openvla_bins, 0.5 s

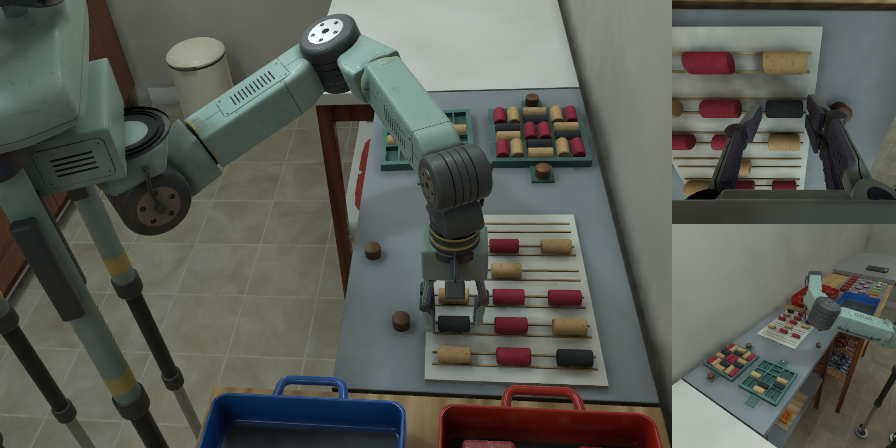R 168 126 965, 11 74 66, -99 0 17, 54. Base. Camera 795, -11 -74 -66

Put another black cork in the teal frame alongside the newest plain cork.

128 128 128 128 128 128 86 128 128 128
